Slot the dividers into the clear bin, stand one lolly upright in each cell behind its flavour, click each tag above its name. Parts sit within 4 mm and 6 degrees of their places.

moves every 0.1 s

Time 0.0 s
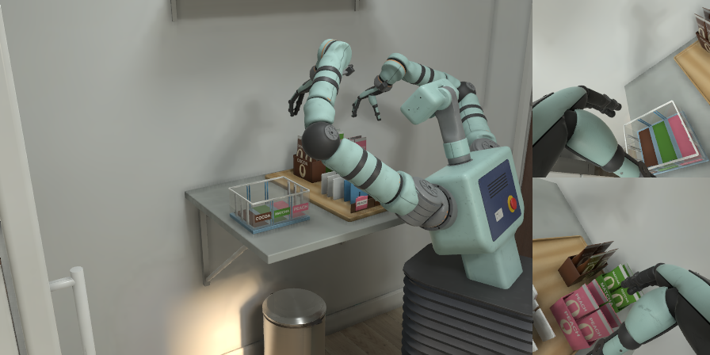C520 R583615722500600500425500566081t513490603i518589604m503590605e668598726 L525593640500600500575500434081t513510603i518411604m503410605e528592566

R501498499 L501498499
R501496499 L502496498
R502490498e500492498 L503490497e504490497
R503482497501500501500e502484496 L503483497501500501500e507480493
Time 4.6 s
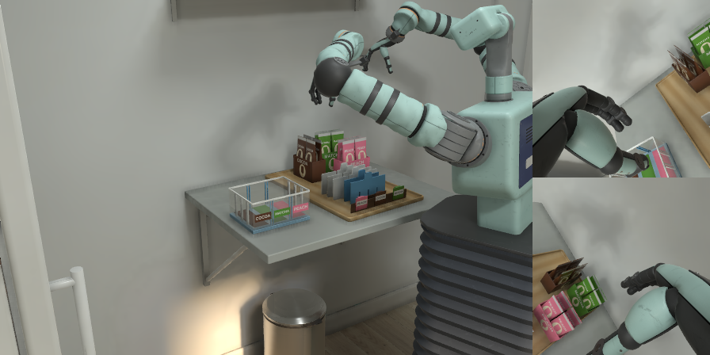C520 R592575723500600500427500568081t513490603i518589604m503590605e680552715 L540591666499600501567502426034t513489605i520444606m505441605e535555575

R510499499 L519536528501504501500t500489500i500505500m500505500
R509498499500501500500 L519536528501504501500t500489500m500504500
R509498499 L518536528501504500500t500497499i500504499m500503499
R510498499500501500500 L518535529501504500500t501484496i499509497m499510497
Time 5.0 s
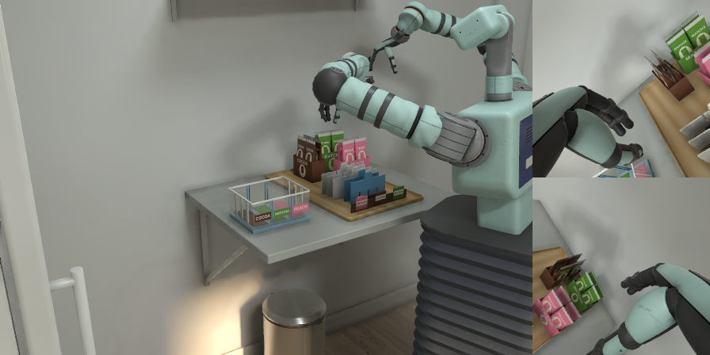C520 R596575724500600500428500569081t513490603i518589604m503590605e684553715 L548608680498600502562502422019t513479604i520448605m505447605e536563589

R509498499 L519535528501504500500t500497500i501500500m500501500
R509498499 L518536528502504501500t500492498i500502499m500503499
R509499499500501500500 L517536528502504501500t501484494i499506498m500506497
R509499498 L517537527501504500500t499502501i500497501m500497501
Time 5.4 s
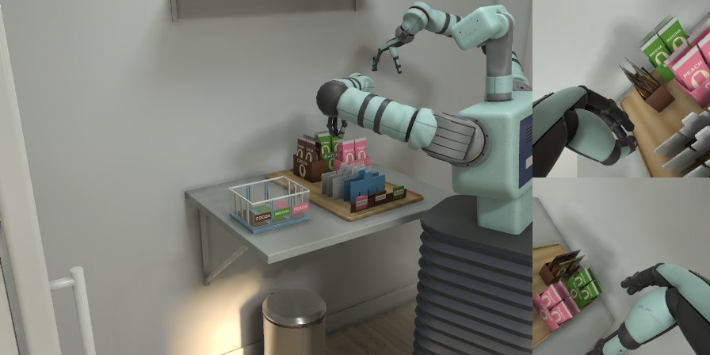C520 R600575724500600500429500570081t513490603i518589604m503590605e688553715 L555624694498600503557504418000t514465601i519454603m505454603e540574602

R509498499500501500500 L517538526501504500500
R509498499 L515538524502504501500t499510504
R508498498 L513538521502503501500
R507498498500501499500 L511533517501502500500
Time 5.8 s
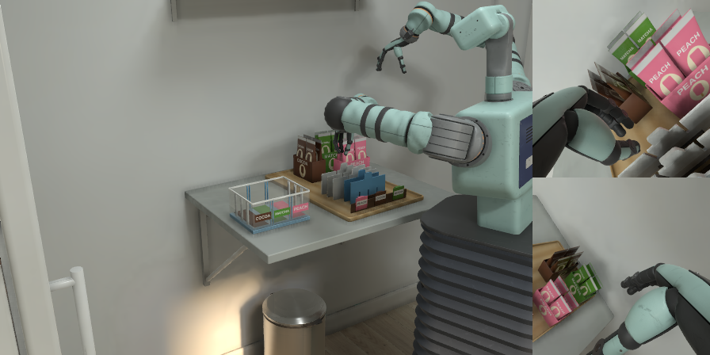C520 R603575724500600500429500570081t513490603i518589604m503590605e691554714 L561640704497600504553505415014t512474604i520447606m505447605e546586613

R505498498 L508525512501502500500
R502498498 L503512505
L500502500
hold
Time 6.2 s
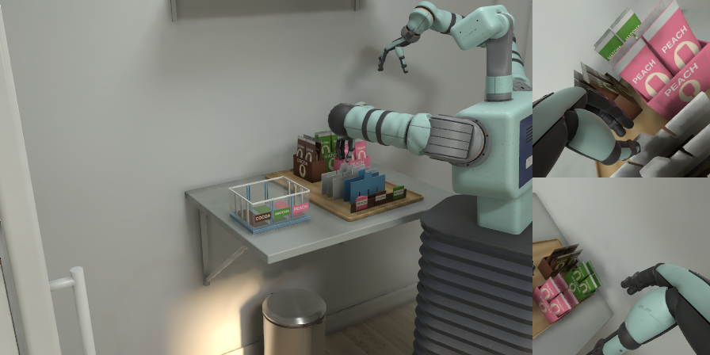C520 R605575724501600500430501571081t513490603i518589604m503590605e692554714 L563647708497600504552505414015t512474605i520447606m505447605e549592617

hold
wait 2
R501498498 L500497498
R501497497 L500496498
hold
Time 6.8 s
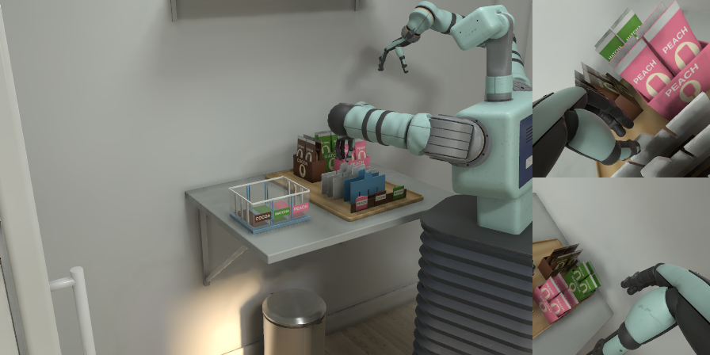C520 R605575724501600500430501571081t513490603i518589604m503590605e692554714 L563647708497600504552505414015t512474605i520447606m505447605e549591616

hold
R500498498 L500498498
hold
L500501498
L500508498
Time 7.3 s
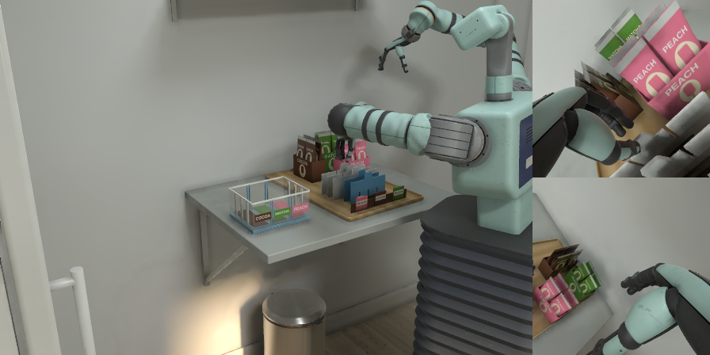C520 R605574724501600500430501571081t513490603i518589604m503590605e692554714 L563648707497600504552505415015t512474605i520447606m505447605e549591616

L500513498t500494500i500505500m500505500
L500513498i500506500
L500510498t500494500i500506500m500505500
Lt500494500i500507500m500505500
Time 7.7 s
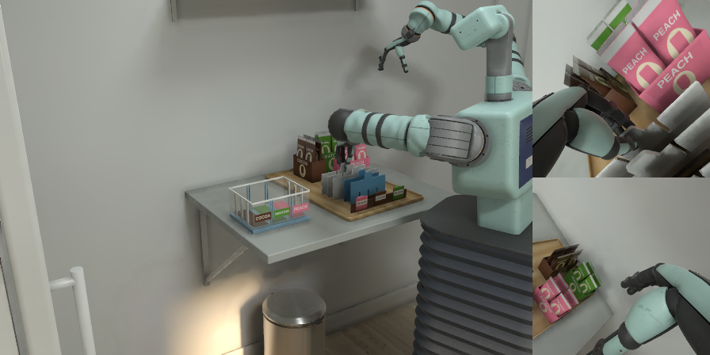C520 R605574724501600500430501571081t513490603i518589604m503590605e692554714 L563653707497600504552505415004t512469605i520453606m505452605e549595617

Lt500495500i500506500m500505500
Lt500499500m500505500
Lt501495498i499504498m500502499
Lt501490496i498505498m500502498
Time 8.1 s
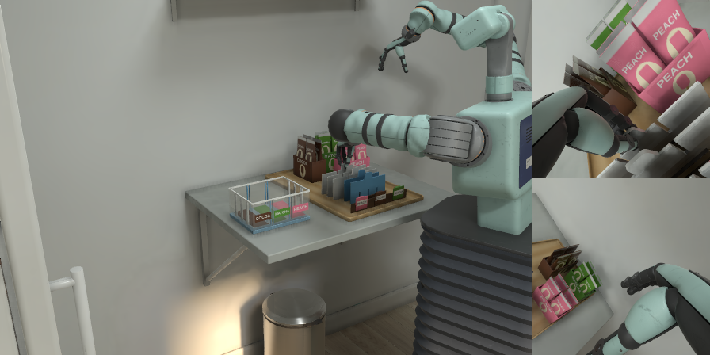C520 R605574724501600500430501571081t513490603i518589604m503590605e692554714 L563653707497600504552505415001t513469605i520456606m505455606e549595617

Li499503498
L500497498t501489497i499505498m500503498
L501491498t501491497i499506498m500504498
L500483497e500488501
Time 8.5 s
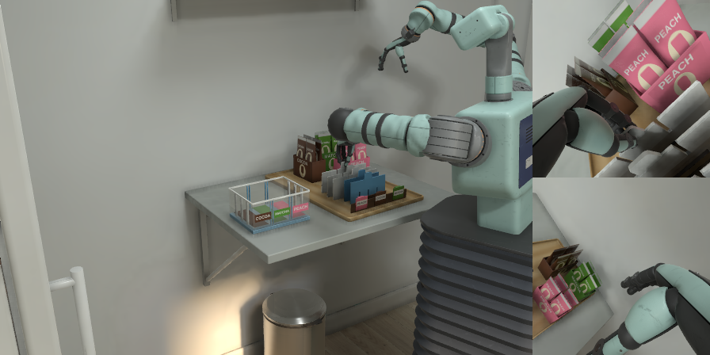C520 R605574724501600500430501571081t513490603i518589604m503590605e692554714 L563651707497600504552505415000t513467605i521455606m506454605e549595616

L497473496
L493464494
L489457491
L483455488
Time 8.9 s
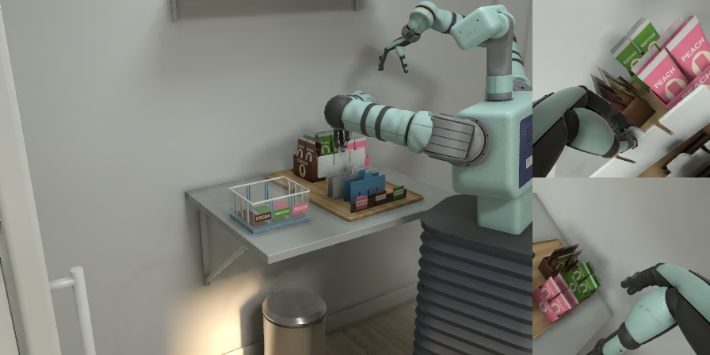C520 R605574724501600500430501571081t513490603i518589604m503590605e692554714 L559635704497600505552505414000t512467605i521456606m506454605e546585613

L477459484500501499500
L471466480
L464476476500500499500
L461485474501500499500
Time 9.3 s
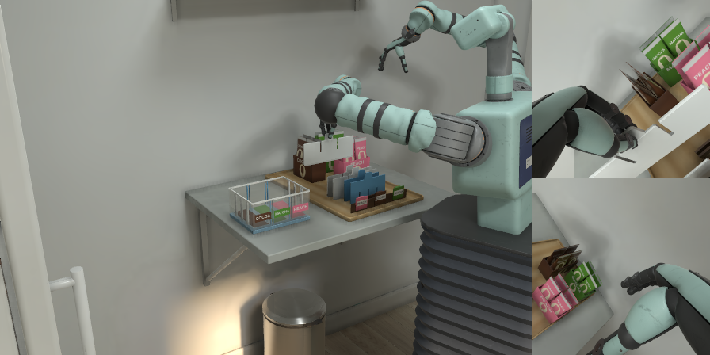C520 R605574724501600500430501571081t513490603i518589604m503590605e692554714 L545623695499600505551505414000t512467605i521456606m506454605e538578602

L460493473501501498500
L458497472
L458498472
L459499472500500499500e488502471
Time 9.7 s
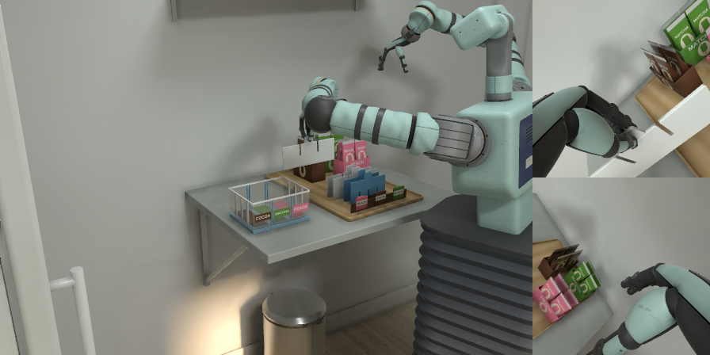C520 R605574724501600500430501571081t513490603i518589604m503590605e692554714 L527622683500600506550505414000t512467605i521456606m506454605e531580587

L459499473501501499500
L459498473501501499500
L458498473
L459499473500500499500
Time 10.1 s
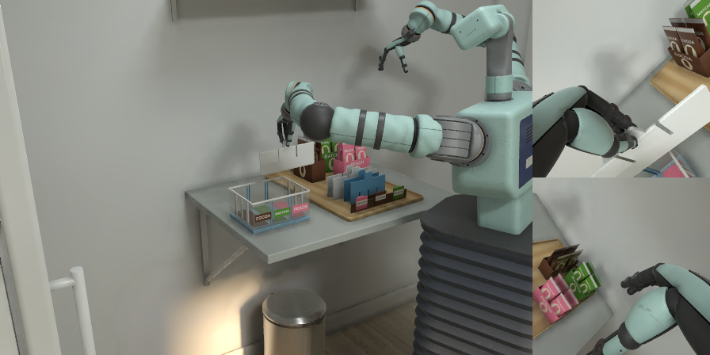C520 R605574724501600500430501571081t513490603i518589604m503590605e692554714 L511622672502600507549505413000t512467605i521456606m506454605e527582574

L462499474
L465500476501501499500
L470502480
L476504484t502490497
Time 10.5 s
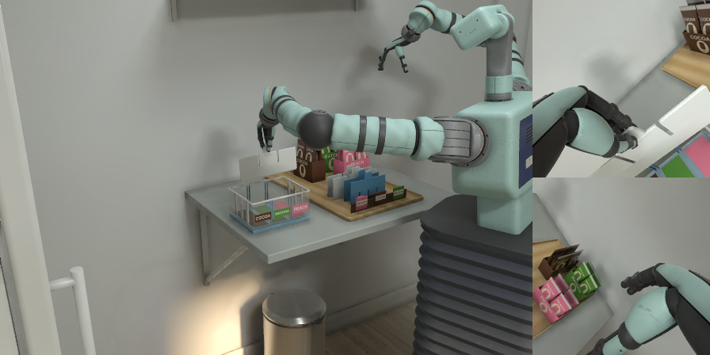C520 R605574724501600500430501571081t513490603i518589604m503590605e692554714 L494623660504600508549505413000t512467605i521456606m506454605e526585566

L483507488500500500500
L489506491
L495503495
hold
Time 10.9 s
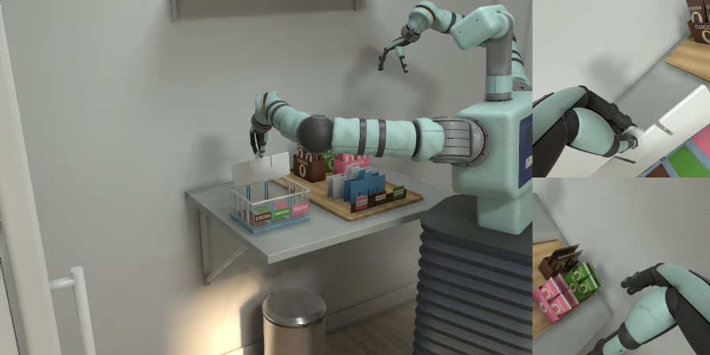C520 R605574724501600500430501571081t513490603i518589604m503590605e692554714 L490626657504600508548505413000t513467605i521456606m506454605e525587564

hold
hold
hold
L502498500
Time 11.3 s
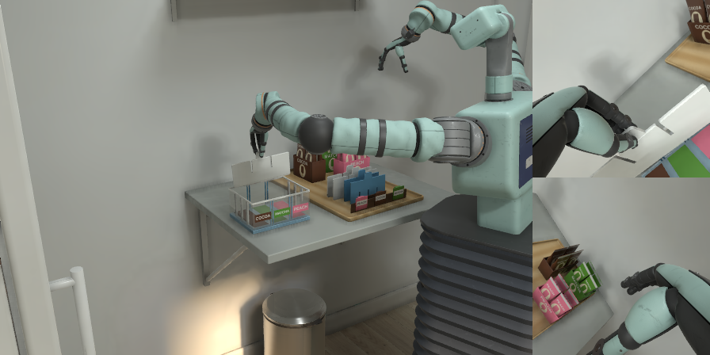C520 R605574724501600500430501571081t513490603i518589604m503590605e692554714 L490626657504600508549505413000t513467605i521456606m506454605e525587564

hold
L502498500
hold
hold
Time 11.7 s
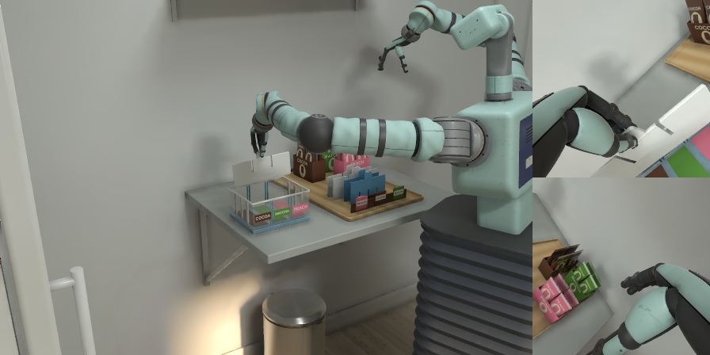C520 R605574724501600500430501571081t513490603i518589604m503590605e692554714 L490626658504600508549505413000t513467605i521456606m506454605e525587564

L501499499500496499500
L500500500500492499500
L500501500500494499500
L501501499
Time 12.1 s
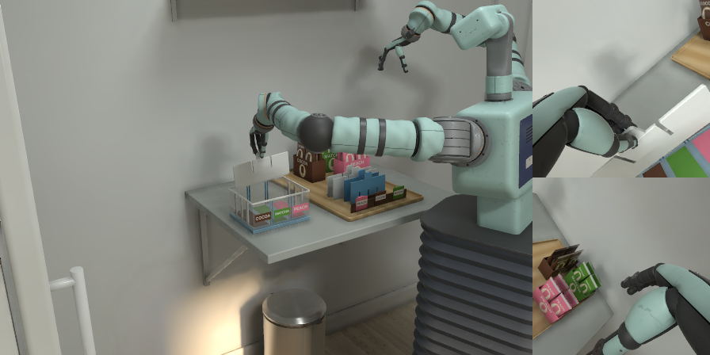C520 R605574724501600500430501571081t513490603i518589604m503590605e692554714 L490627658505600509555504417000t513467605i521456606m506454605e526586565

hold
hold
hold
L501500499t503490497m499505498
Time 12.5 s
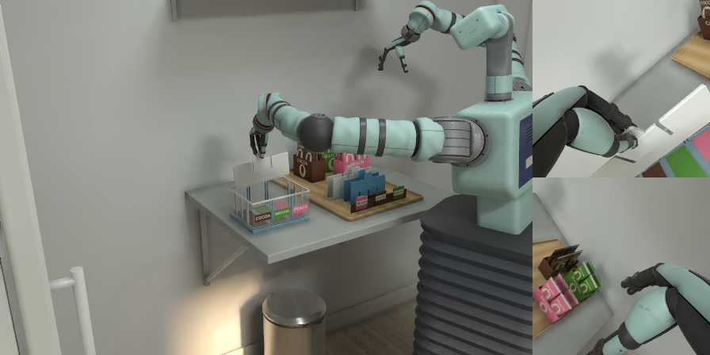C520 R605574724501600500430501571081t513490603i518589604m503590605e692554714 L490627658505600509555504417000t513467605i521456606m506454605e526587565

L501502499
L501504499
L501506499
L501506499
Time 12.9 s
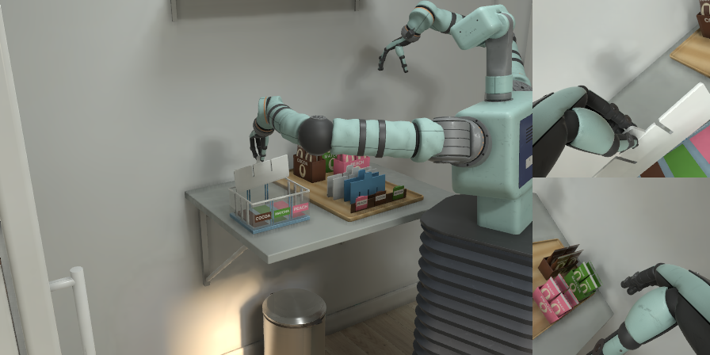C520 R605574724501600500430501571081t513490603i518589604m503590605e692554714 L490630658505600509555504417000t513467605i521455606m505455605e525588564

L500505498
L500503498
hold
hold
hold
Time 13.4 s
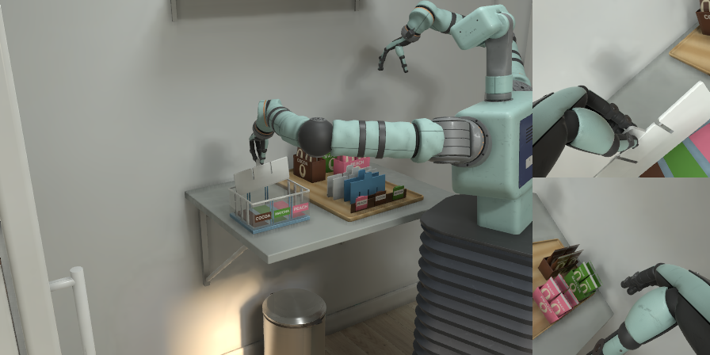C520 R605574724501600500430501571081t513490603i518589604m503590605e692554714 L490632657505600509555504417000t513467605i521455606m505454606e525589564

L501494499
L501490499
L502489499
L501491499
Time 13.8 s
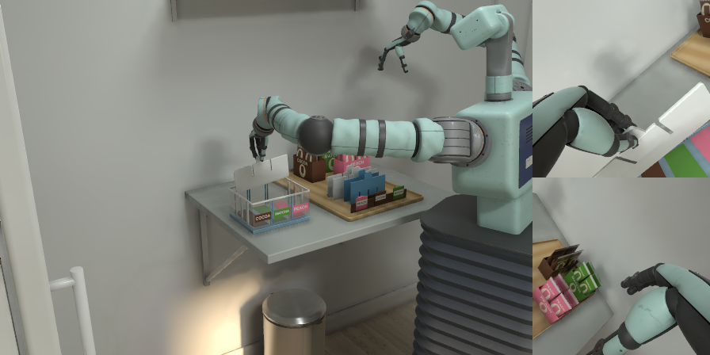C520 R605574724501600500430501571081t513490603i518589604m503590605e692554714 L490629657505600509555504417000t513467605i521455606m505454606e525588564

L501495500499502502500
L502499501499503503500
L502500500500502502500
hold
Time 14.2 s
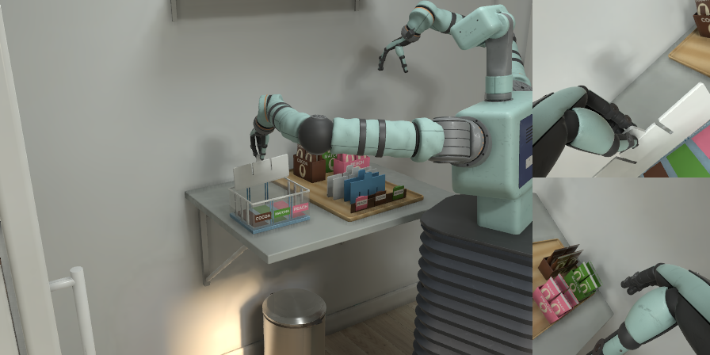C520 R605574724501600500430501571081t513490603i518589604m503590605e692554714 L490628658502600508553505415000t513467605i521455606m505454606e525587565

L501498499
hold
hold
L501499499500500499500
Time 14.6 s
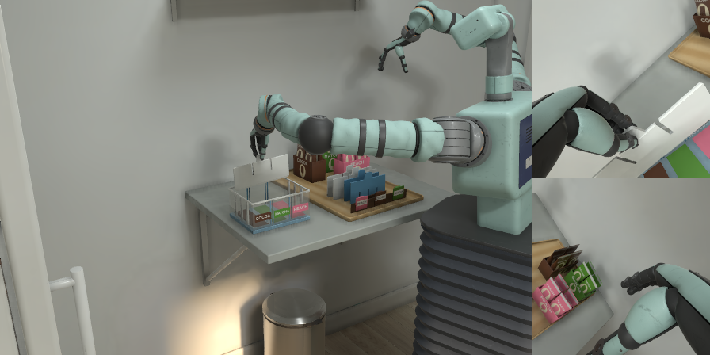C520 R605574724501600500430501571081t513490603i518589604m503590605e692554714 L490628658502600508553505415000t513467605i521455606m505455606e525587565

L500499499501501498500
L500500499
hold
L501499499
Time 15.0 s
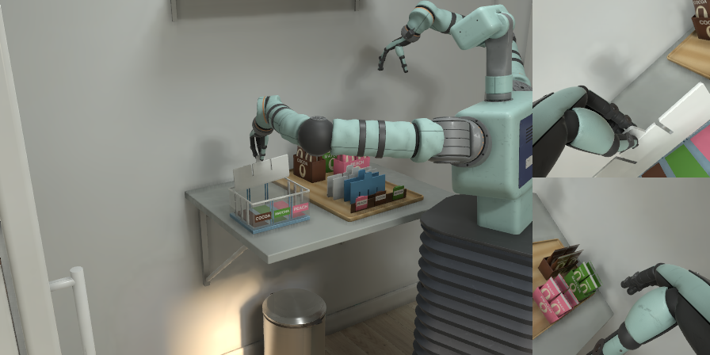C520 R605574724501600500430501571081t513490603i518589604m503590605e692554714 L490629658504600509552505415000t513467605i521455606m505454606e525588564

hold
hold
L501500499
L501501499
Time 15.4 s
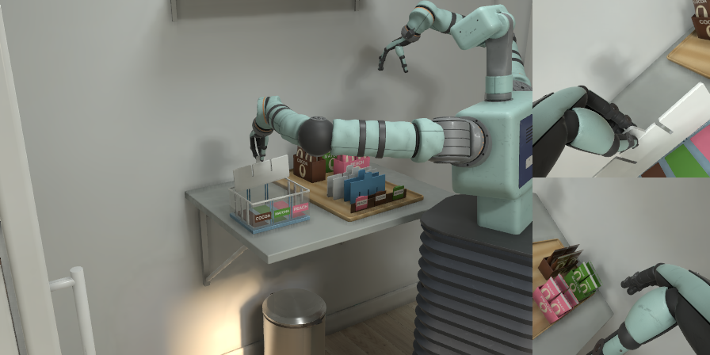C520 R605574724501600500430501571081t513490603i518589604m503590605e692554714 L490629658504600509552505415000t513467605i521455606m505455606e525588564

L501503498
L500504498
L500502499
hold
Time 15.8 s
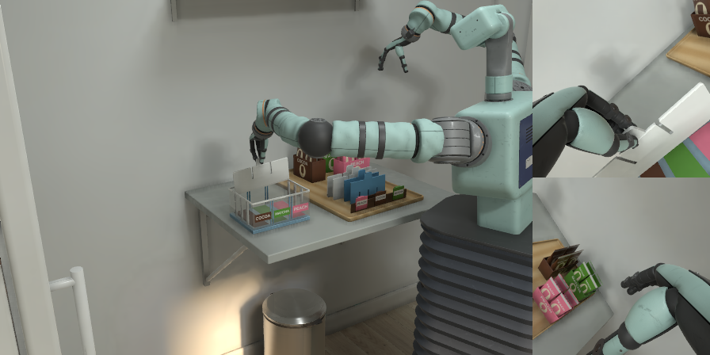C520 R605574724501600500430501571081t513490603i518589604m503590605e692554714 L490631658504600508552505415000t513467605i521455606m505455606e525589564

hold
L500498499
L499499498
L501500499499500501500
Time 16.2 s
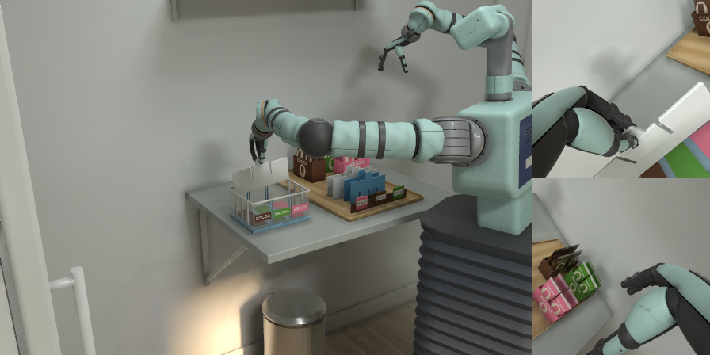C520 R605574724501600500430501571081t513490603i518589604m503590605e692554714 L489631657504600508552505415000t513467605i521455606m505454606e525589564

L503501500499500502500t501490497i499505499
L503501500499500502500
hold
L502499499
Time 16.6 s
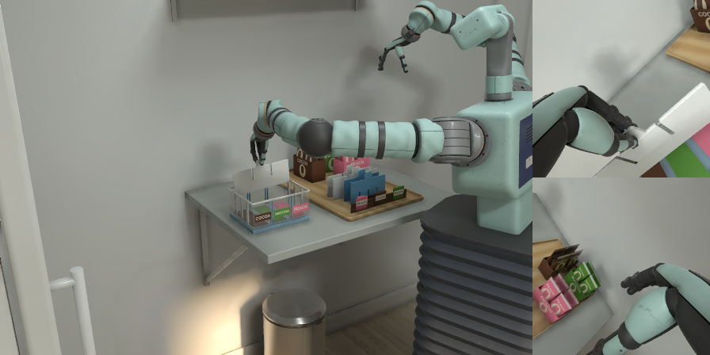C520 R605574724501600500430501571081t513490603i518589604m503590605e692554714 L490632658502600507552505415000t513467605i521456606m505454606e525589565

Le500497502
hold
hold
L500497499501498501500
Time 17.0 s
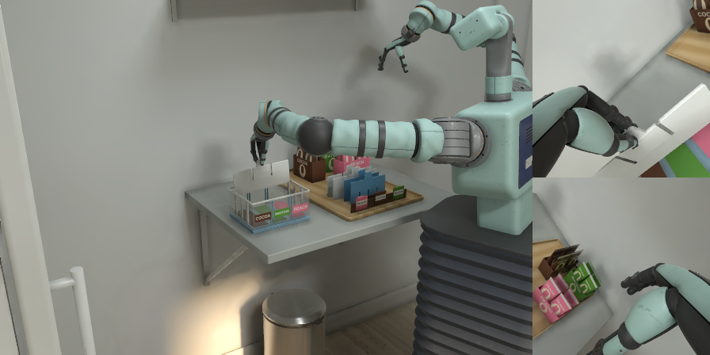C520 R605574724501600500430501571081t513490603i518589604m503590605e692554714 L490632658502600507552505415000t513467605i521456606m506454606e525588565

L500497499501497501500
hold
L502498499
hold
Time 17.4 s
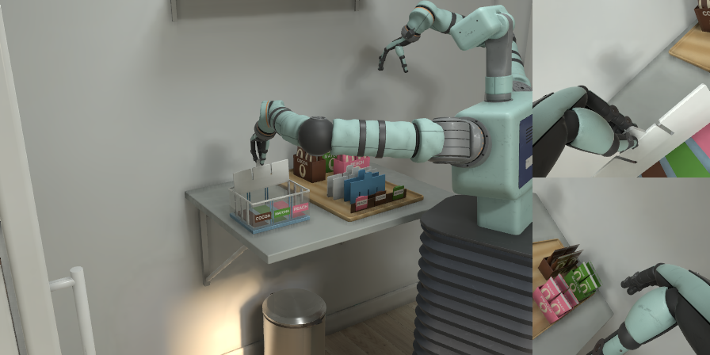C520 R605574724501600500430501571081t513490603i518589604m503590605e692554714 L490632658501600508554506416000t513467605i521456606m506454606e525588564

hold
L501499500500499501500
L501500500499499502500
L503502500499499503500
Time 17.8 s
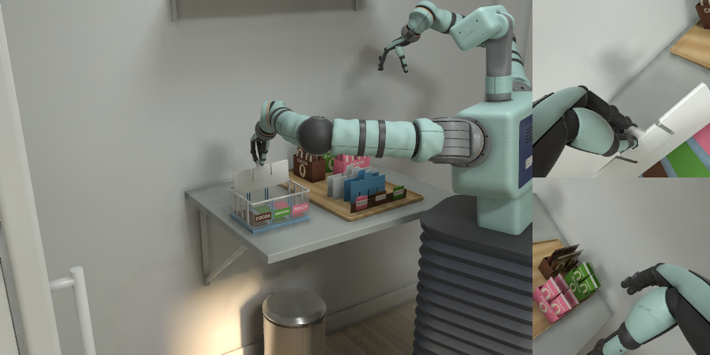C520 R605574724501600500430501571081t513490603i518589604m503590605e692554714 L490633658499600507555506417000t513467605i521456606m506454606e525588565

L505503501499500504500
hold
L502499500499500501500
hold
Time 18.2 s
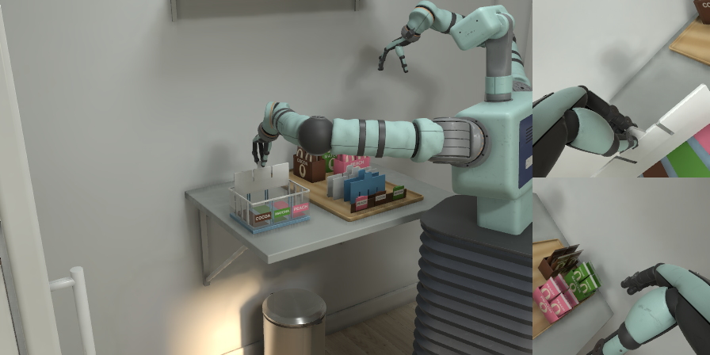C520 R605574724501600500430501571081t513490603i518589604m503590605e692554714 L491634658496600505555507417000t513467605i521456606m506454606e525588565

hold
L501508499
L502518499
L502525499
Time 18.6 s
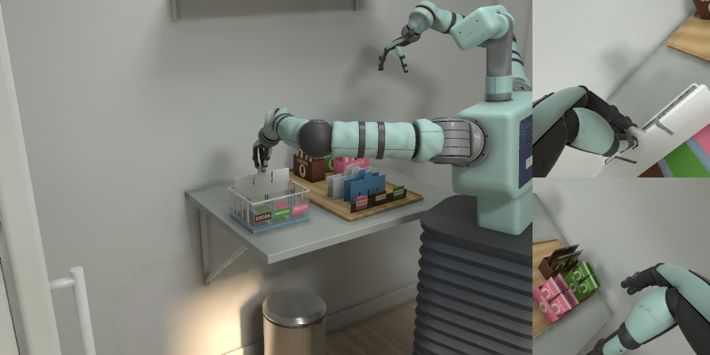C520 R605574724501600500430501571081t513490603i518589604m503590605e692554714 L491640658496600505555506417000t513467605i521456606m506454606e525590565

L501528499
L501524499
L501518499t502492498i498504499m500503499
L501509499t501497499i499501499m500501499
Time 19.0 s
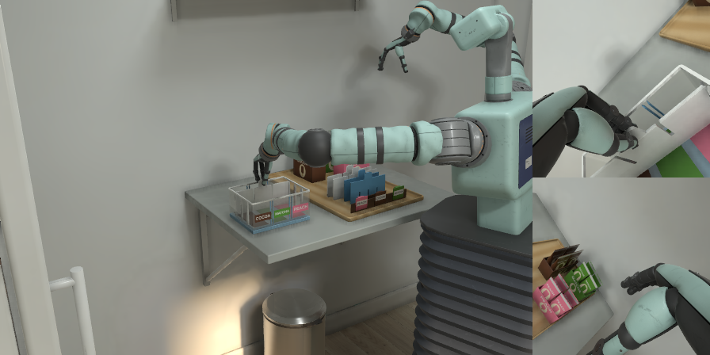C520 R605574724501600500430501571081t513490603i518589604m503590605e692554714 L491650659496600505555506417000t513468605i521456606m506454606e525596566

Lt500501500i500499500m500499500
Lt500501500m500499500
Lt500501500i500497501m500498500
L501499499t500502499i501494501m500497500
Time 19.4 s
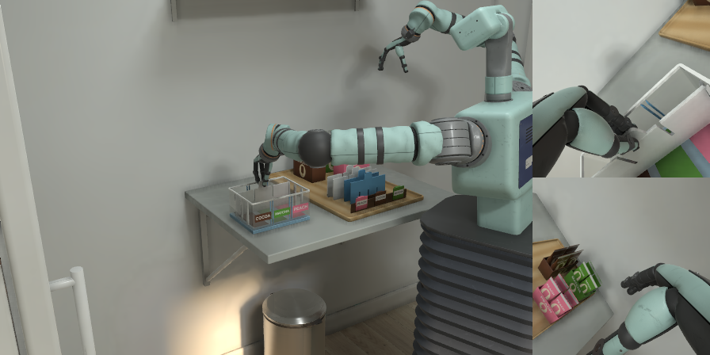C520 R605574724501600500430501571081t513490603i518589604m503590605e692554714 L491650659496600505555507417004t512470606i521455606m506453606e525596566

Lt500505499i500491500m500494500
Lt500506499i500490499m500494500
L501498499t500504500i500491500m500496500
Lt500501500i500497499
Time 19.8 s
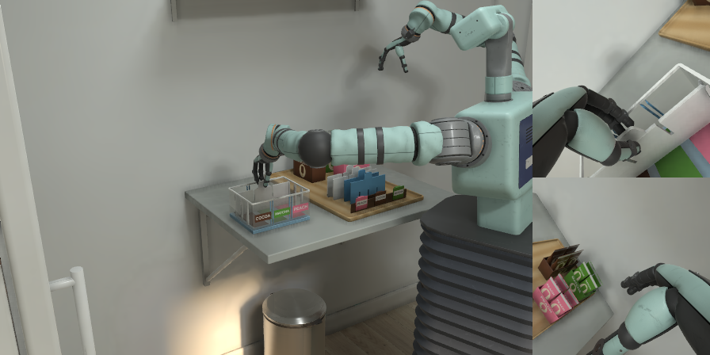C520 R605574724501600500430501571081t513490603i518589604m503590605e692554714 L491650659496600505555507417016t512475605i521445606m506447606e525596566

hold
hold
L502493500
L504488501
L509482503
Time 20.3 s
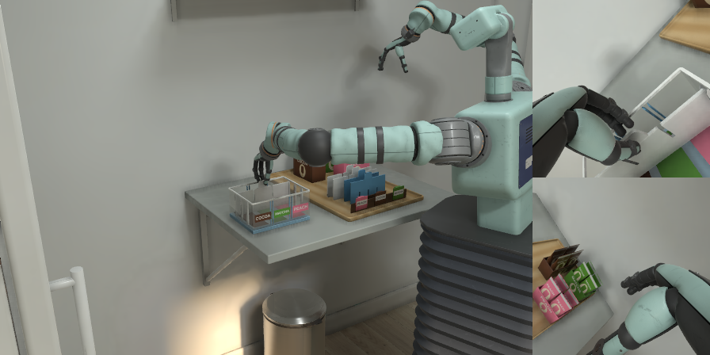C520 R605574724501600500430501571081t513490603i518589604m503590605e692554714 L492648659496600505555507417015t512474605i520447605m506447606e525595566

L515478506
L523480510
L529484514
L535491517
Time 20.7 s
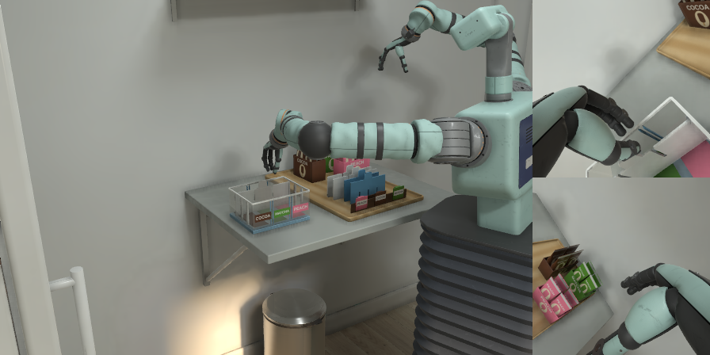C520 R605574724501600500430501571081t513490603i518589604m503590605e692554714 L501640664496600505555507417015t512474605i520447605m506447606e526591568

L540496519500501499500e503495519
L544499521
L544498521500501500500
L544498521
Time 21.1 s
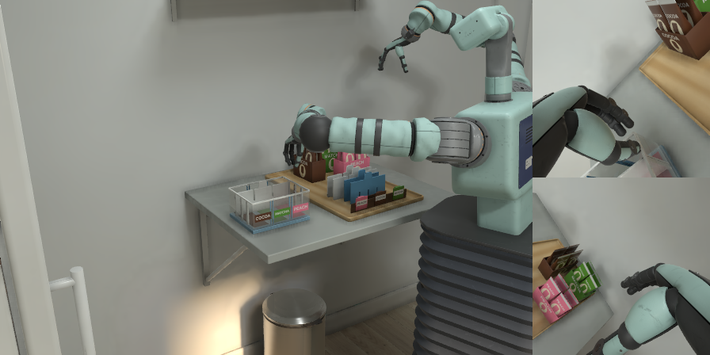C520 R605574724501600500430501571081t513490603i518589604m503590605e692554714 L517640673496600505554506416015t512474605i520447605m506447606e527590578

L545498521
L545498521
L544499521500501499500
L544499521
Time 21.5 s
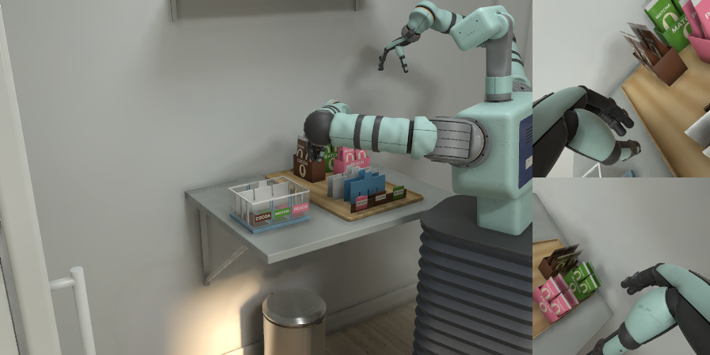C520 R605574724501600500430501571081t513490603i518589604m503590605e692554714 L538640685497600505553506416015t512474605i520447605m506447606e531590591

L544499521500501500500
L542499520500501500500
L540500518e521498530
L534505516
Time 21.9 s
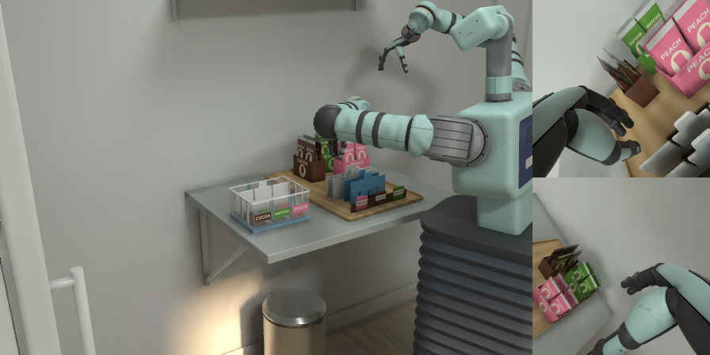C520 R605574724501600500430501571081t513490603i518589604m503590605e692554714 L557640695497600504552505415015t512474605i520447605m506447606e539589605

L528511512
L521514508
L514514506
L507508503
